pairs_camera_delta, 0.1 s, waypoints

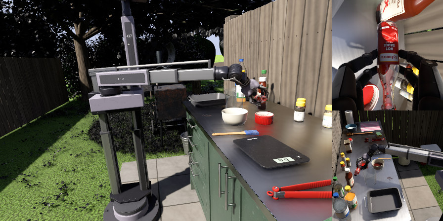R 541 -70 1084, 74 51 43, 64 -74 -22, 36, tips 19 -25 146, 18 27 146, -18 25 146, -18 -24 146. Camera 375, -8 -96 -27

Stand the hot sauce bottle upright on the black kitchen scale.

position x=+0 y=+0 z=+0 rotation rx=+0.1 ry=+0.0 rz=+0.0 grip=-14 thumb thumb_x=+0 thumb_y=+18 thumb_z=-7 index index_x=+1 index_y=-26 index_z=-10 middle middle_x=+1 middle_y=-23 middle_z=-8 ring ring_x=+1 ring_y=+23 ring_z=-9
